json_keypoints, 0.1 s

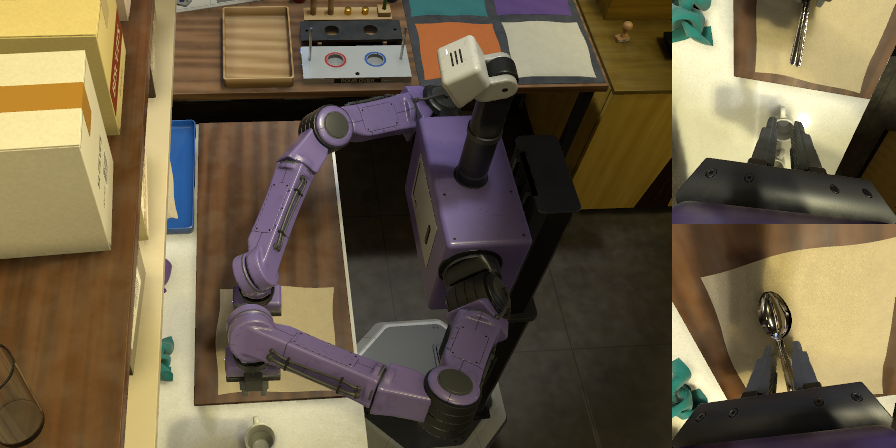R 484 154 38, -1 0 -100, -100 4 1, 24. L 499 345 149, 0 0 -100, -100 4 0, 22. Base. Camera 494 979 1540, -11 -58 -81, -99 10 6
{"right": {"points": [484.8, 154.3, 158.5, 505.8, 153.2, 38.3, 461.9, 154.9, 38.6]}, "left": {"points": [498.5, 344.6, 268.7, 477.5, 345.8, 148.7, 519.9, 344.2, 148.7]}, "base": [0.0, 0.0, 0.000]}

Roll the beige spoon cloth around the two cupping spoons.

{"right": {"points": [501.0, 133.9, 174.3, 522.3, 132.8, 54.1, 477.9, 134.5, 54.5]}, "left": {"points": [520.0, 313.2, 251.5, 499.1, 314.4, 131.4, 541.5, 312.8, 131.5]}, "base": [0.2, 0.0, -0.001]}
